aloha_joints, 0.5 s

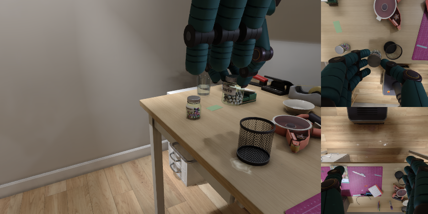R joints -31 43 -5 94 -18 54 -50, 646 97 309, 0 0 -100, 0 100 0, 202, tips 0 -119 232, 37 116 235, 0 116 235, -37 116 235. L joints 6 57 -14 55 -10 63 81, 866 423 207, 0 4 -100, 0 -100 -4, 40, tips 0 34 232, 37 -25 233, 0 -34 236, -37 -26 233. Torso joints 127. Camera 460 -14 351, 37 85 -38, 91 -41 -4
[0.107, 0.993, -0.252, 0.961, -0.183, 1.108, 1.408, 0.20, 0.000, 0.034, 0.232, 0.037, -0.025, 0.233, 0.000, -0.034, 0.236, -0.037, -0.026, 0.233, -0.544, 0.744, -0.081, 1.640, -0.317, 0.948, -0.881, 1.00, 0.000, -0.119, 0.232, 0.037, 0.116, 0.235, 0.000, 0.116, 0.235, -0.037, 0.116, 0.235, 0.127]

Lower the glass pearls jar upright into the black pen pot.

[0.017, 0.998, -0.233, 1.035, -0.211, 1.075, 1.526, 0.13, 0.000, 0.027, 0.230, 0.037, -0.026, 0.234, 0.000, -0.024, 0.233, -0.037, -0.026, 0.234, -0.545, 0.743, -0.081, 1.642, -0.318, 0.946, -0.879, 1.00, 0.000, -0.119, 0.232, 0.037, 0.116, 0.235, 0.000, 0.116, 0.235, -0.037, 0.116, 0.235, 0.127]
